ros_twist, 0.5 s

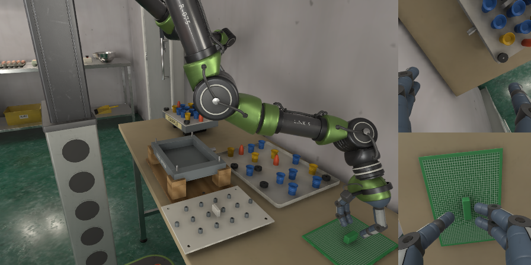R 464 -532 62, 1 4 -100, 3 100 4, 29, tips 0 -24 146, 12 22 147, -12 22 147. L 648 448 242, 0 1 -100, -77 64 1, 126, tips 0 75 145, 12 -74 147, -12 -74 147. Base. Camera -144 -789 535, 46 80 -38, 87 -50 1

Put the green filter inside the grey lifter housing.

right_twist: {linear: {x: 0.007, y: 0.007, z: -0.062}, angular: {x: 0.00, y: 0.00, z: 0.00}}
right_gripper: {position: 0.029}
right_thumb: {thumb_x: 0.000, thumb_y: 0.000, thumb_z: 0.000}
right_index: {index_x: 0.000, index_y: 0.000, index_z: 0.000}
right_middle: {middle_x: 0.000, middle_y: 0.000, middle_z: 0.000}
left_twist: {linear: {x: 0.000, y: 0.000, z: 0.000}, angular: {x: 0.00, y: 0.00, z: 0.00}}
left_gripper: {position: 0.126}
left_thumb: {thumb_x: 0.000, thumb_y: 0.000, thumb_z: 0.000}
left_index: {index_x: 0.000, index_y: 0.000, index_z: 0.000}
left_middle: {middle_x: 0.000, middle_y: 0.000, middle_z: 0.000}
cmd_vel: {linear: {x: 0.000, y: 0.000}, angular: {z: 0.000}}
